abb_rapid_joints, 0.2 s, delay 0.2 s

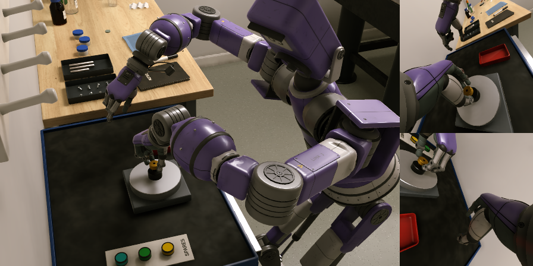R joints 134 68 -95 113 78 -56 5, 550 -243 128, 28 -18 -94, 75 65 10, 35, tips 15 12 124, 15 81 125, 6 44 74, -10 40 66. L joints 128 31 -93 102 97 -54 6, 495 -36 94, 0 0 -100, -41 91 0, 28, tips 14 -25 125, 24 -69 125, 6 -68 125, -10 -40 66. Torso joints 421. Base. Camera 665 862 888, -25 -75 -61, -95 32 -1
T_ROB_R: MoveAbsJ [134.0,67.9,-95.1,113.1,78.3,-56.2,4.6], vmax, fine, tool0;
T_ROB_R: g_MoveTo 34.9;
T_ROB_R: Set_thumb [15.2,12.4,124.1];
T_ROB_R: Set_index [15.2,81.1,125.3];
T_ROB_R: Set_middle [5.9,43.6,74.4];
T_ROB_R: Set_ring [-9.7,40.5,66.3];
T_ROB_L: MoveAbsJ [128.5,30.9,-92.9,101.8,97.0,-54.1,5.8], vmax, fine, tool0;
T_ROB_L: g_MoveTo 28.4;
T_ROB_L: Set_thumb [14.5,-24.9,124.6];
T_ROB_L: Set_index [23.9,-68.6,125.1];
T_ROB_L: Set_middle [6.4,-68.1,125.3];
T_ROB_L: Set_ring [-9.6,-40.1,66.0];
Set_torso [420.9];
Set_base [0.0,0.0,0.0];

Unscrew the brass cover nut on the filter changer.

T_ROB_R: MoveAbsJ [134.1,68.0,-95.0,113.2,78.3,-56.3,4.5], vmax, fine, tool0;
T_ROB_R: g_MoveTo 34.8;
T_ROB_R: Set_thumb [14.9,13.0,124.2];
T_ROB_R: Set_index [15.0,81.5,125.1];
T_ROB_R: Set_middle [6.3,43.6,74.5];
T_ROB_R: Set_ring [-10.2,40.4,66.1];
T_ROB_L: MoveAbsJ [117.9,21.9,-79.1,80.0,117.1,-77.0,-50.6], vmax, fine, tool0;
T_ROB_L: g_MoveTo 18.0;
T_ROB_L: Set_thumb [15.3,-28.8,124.6];
T_ROB_L: Set_index [24.0,-62.9,125.1];
T_ROB_L: Set_middle [6.4,-61.7,125.3];
T_ROB_L: Set_ring [-9.6,-40.1,66.1];
Set_base [-0.1,0.0,0.0];
